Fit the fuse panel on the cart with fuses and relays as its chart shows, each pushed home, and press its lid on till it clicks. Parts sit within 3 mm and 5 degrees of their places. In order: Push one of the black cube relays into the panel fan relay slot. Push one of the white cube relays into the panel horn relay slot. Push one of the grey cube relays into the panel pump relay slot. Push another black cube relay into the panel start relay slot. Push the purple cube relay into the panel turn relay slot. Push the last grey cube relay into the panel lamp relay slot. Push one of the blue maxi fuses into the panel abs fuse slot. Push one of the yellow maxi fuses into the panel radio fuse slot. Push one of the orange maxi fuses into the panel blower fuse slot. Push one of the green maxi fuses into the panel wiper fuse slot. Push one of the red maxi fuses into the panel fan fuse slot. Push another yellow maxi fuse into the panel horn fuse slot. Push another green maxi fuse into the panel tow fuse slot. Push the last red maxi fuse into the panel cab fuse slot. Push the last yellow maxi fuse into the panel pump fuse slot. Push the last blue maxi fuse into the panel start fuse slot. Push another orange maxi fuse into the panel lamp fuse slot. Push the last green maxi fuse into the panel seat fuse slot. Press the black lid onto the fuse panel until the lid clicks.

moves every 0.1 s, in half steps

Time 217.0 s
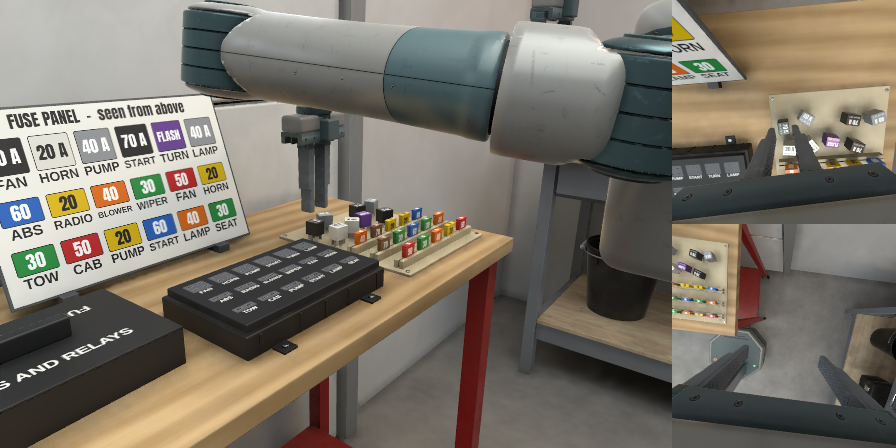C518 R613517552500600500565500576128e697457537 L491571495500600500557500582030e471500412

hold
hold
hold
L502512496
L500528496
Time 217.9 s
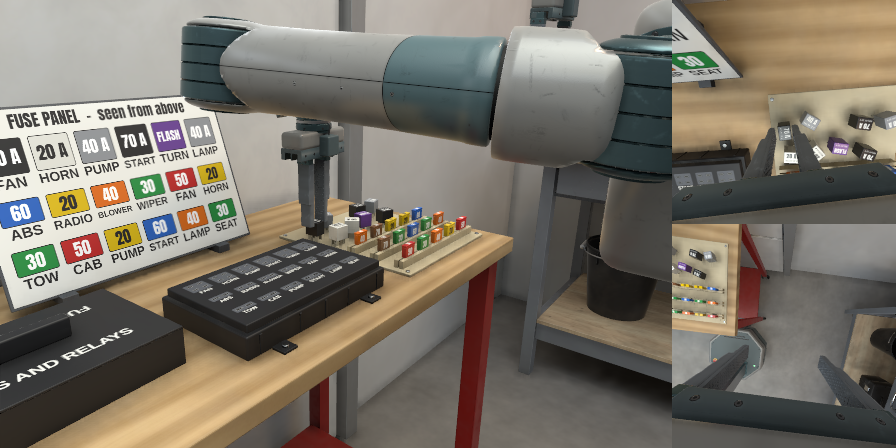C518 R613517552500600500565500576128e697457537 L491578494500600500557500582030e471505412

L502516496
hold
hold
L501500498501502498470
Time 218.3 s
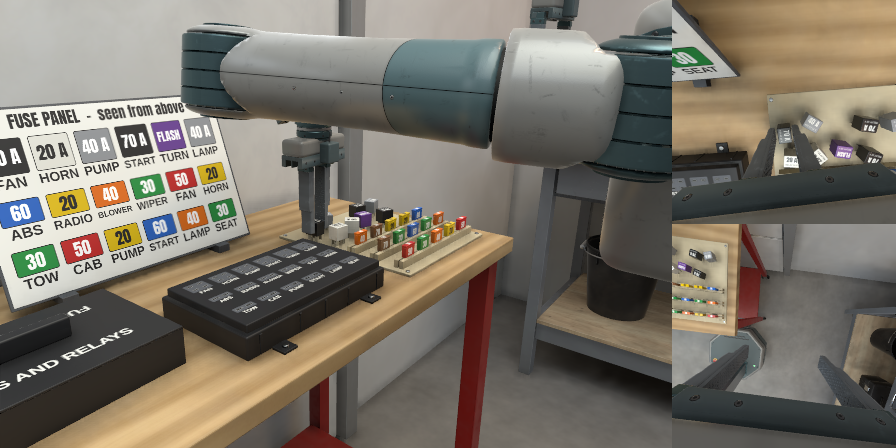C518 R613517552500600500565500576128e697457537 L491581494500600500557500582030e471506412

hold
hold
L501498498502500501500
hold
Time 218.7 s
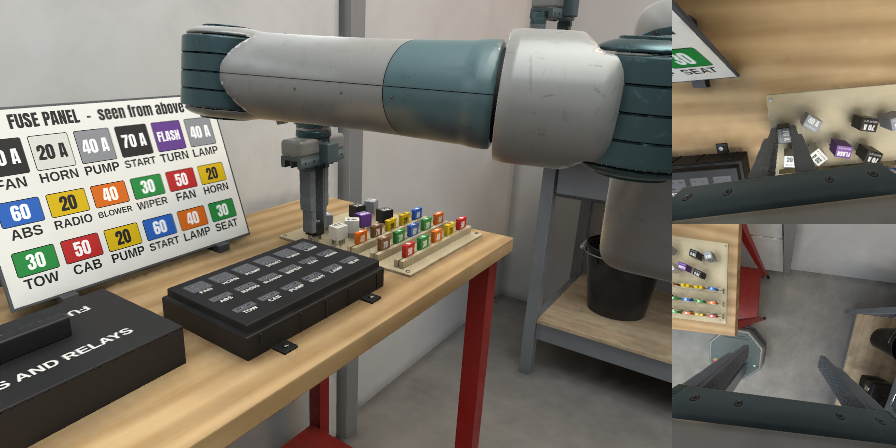C518 R613517552500600500565500576128e697457537 L492581494501600500558500582022e471506411

L499486497
L498474495500498500500
L491456481500488500500
L485448460500474500500
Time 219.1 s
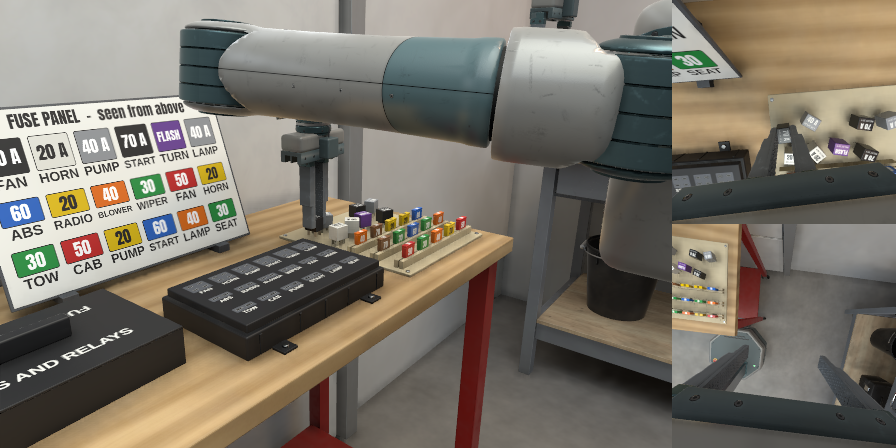C518 R613517552500600500565500576128e697457537 L491578494500600500556500583022e471505411

L471450437500462500500e480468443
L463458417500456500500e475470423
L457470406498452499500e474478412
L457476402498452499500e476484408
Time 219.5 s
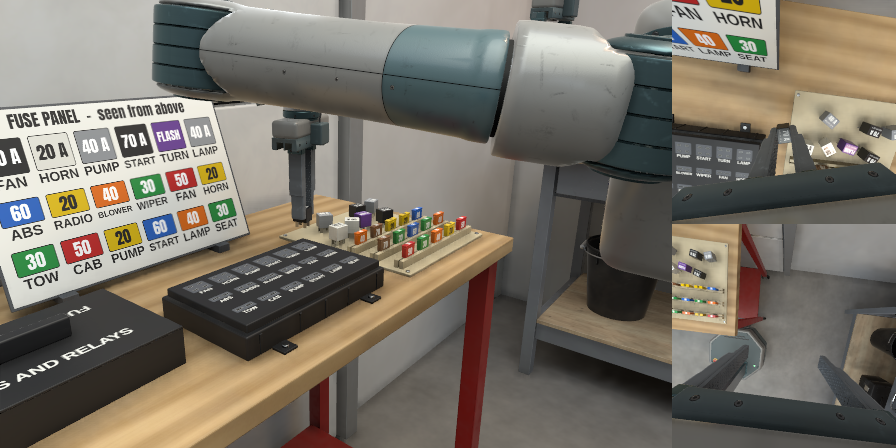C518 R613517552500600500565500576128e697458537 L486571482500600501536499593022e467499398

L456480399498452499500e478488402
L456482399498452499500
L456484399500450500500
L455484401500450500500
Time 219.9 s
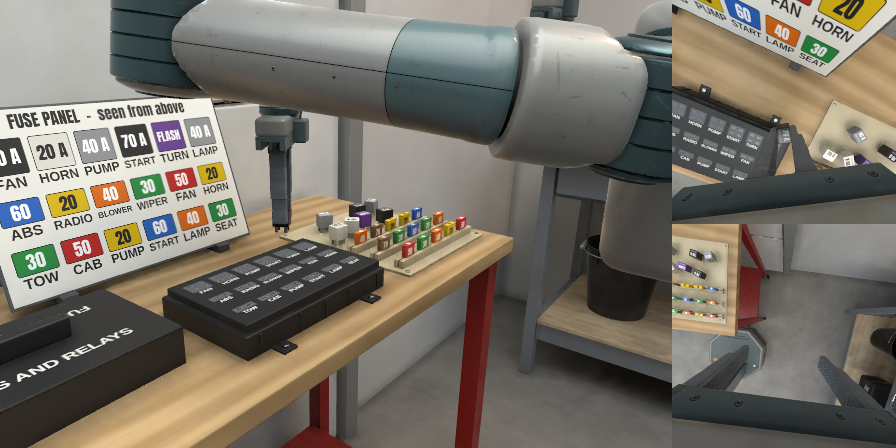C518 R613517552500600500565500576128e697458537 L479569468500600500512500599022e463498381

L455486401500450500500
L456488399498452499500
L456490399498452499500
L456492399498452499500e505498401
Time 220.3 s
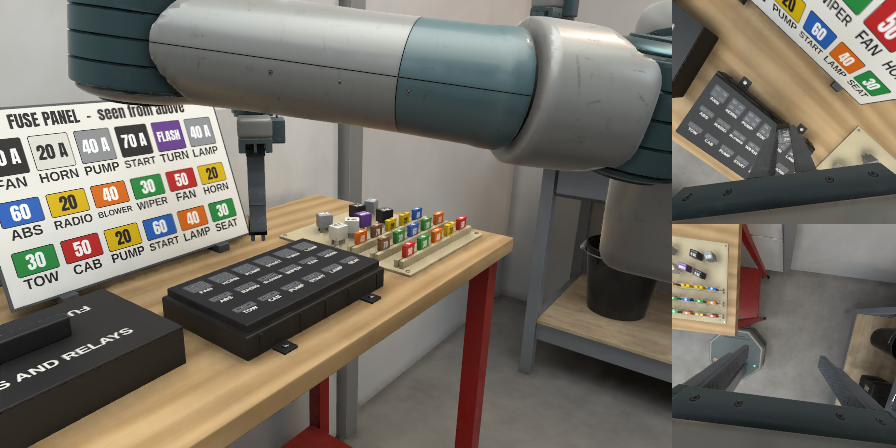C518 R613517552500600500565500576128e697458537 L470566449500600500479500598022e462498364

L456492399500452500500
L456494399500452500500
L457498402500450500500
L458500409500450500500
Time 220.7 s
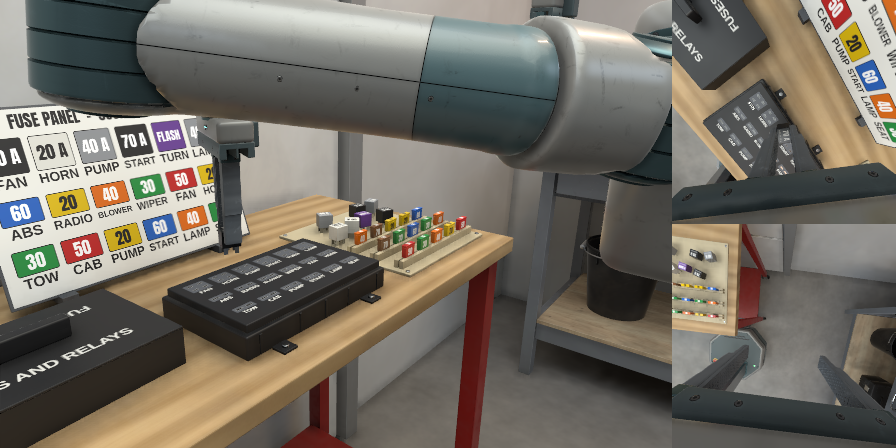C518 R613517552500600500565500576128e697458537 L463566433500600501453499588022e464498347

L463504417498452499500
L467506428498452499500
L475514443498454499500
L483520460500460500500
